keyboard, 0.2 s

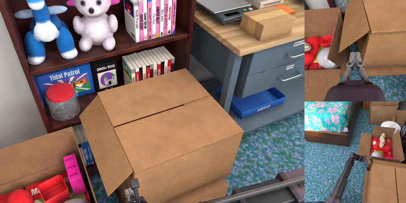R -80 818 468, -37 43 82, 91 0 41, 0. Camera 1403, 0 67 74, 100 1 0

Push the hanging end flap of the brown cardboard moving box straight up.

> f16
